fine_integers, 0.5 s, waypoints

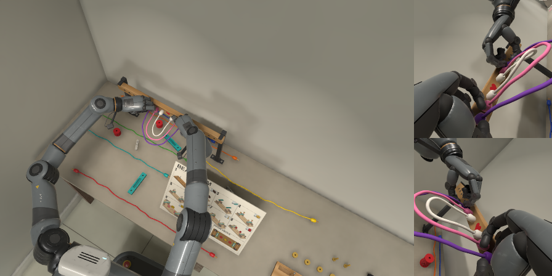R 727 48 268, 36 31 -88, 50 73 46, 7, tips 17 30 108, 25 63 109, 6 44 75, -13 41 67. L 744 205 268, 52 -36 -77, -32 76 -57, 7, tips 18 -30 107, 25 -63 108, 6 -44 75, -13 -40 67. Base. Camera 137 -253 1465, 44 13 -89, 40 -91 7
72732,4836,26750,8690,26789,6033,664,1728,3010,10759,2541,6283,10865,560,4365,7464,-1315,4073,6682,74373,20539,26814,-6583,25181,-7068,700,1773,-2979,10732,2542,-6288,10843,560,-4370,7456,-1309,-4003,6659,0,0,0

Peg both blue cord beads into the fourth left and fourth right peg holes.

70627,4864,28246,8683,26784,6028,646,1720,3059,10753,2537,6288,10856,560,4356,7389,-1323,4073,6695,73803,22538,27340,-6583,25179,-7071,671,1779,-2958,10738,2533,-6242,10868,560,-4372,7469,-1326,-4002,6671,-5,0,-3
